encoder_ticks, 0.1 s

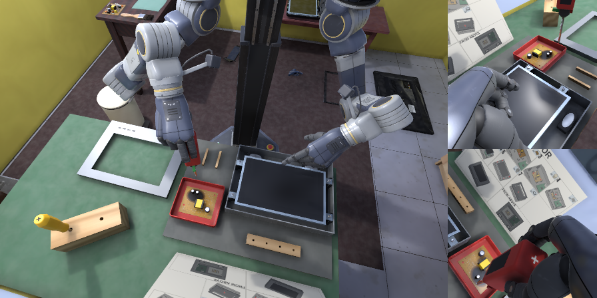R joints 47 69 -49 112 59 -102 27, 478 -193 1108, 0 2 -100, 96 27 1, 36, tips 16 21 124, 24 71 125, 7 71 125, -10 43 55, -22 42 51. L joints 47 38 -46 107 74 -98 6, 407 106 1013, -34 -41 -84, -78 63 1, 72, tips 15 13 123, 15 -105 124, 6 -44 75, -10 -40 66, -21 -39 60. Torso joints 601. Base. Camera 760 -86 1576, -52 -3 -86, -8 100 1
2583,2832,1487,3317,2724,891,2354,36,16,21,124,24,71,125,7,71,125,-10,43,55,-22,42,51,2584,2475,1522,3269,2886,936,2112,72,15,13,123,15,-105,124,6,-44,75,-10,-40,66,-21,-39,60,601,0,0,2048

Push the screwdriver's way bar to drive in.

2554,2903,1409,3381,2754,908,2535,21,20,62,108,21,50,119,6,50,117,-10,43,55,-22,42,51,2524,2471,1518,3254,2894,979,2165,72,15,13,123,15,-106,124,5,-44,74,-10,-41,65,-21,-39,60,601,0,0,2048
